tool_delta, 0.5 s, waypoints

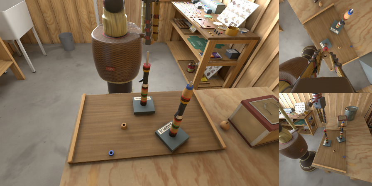R 48 224 531, 6 100 -2, -35 1 -94, 30. Camera 622, 3 69 72, 100 -4 0

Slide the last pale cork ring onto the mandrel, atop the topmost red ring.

R495501546500500500495
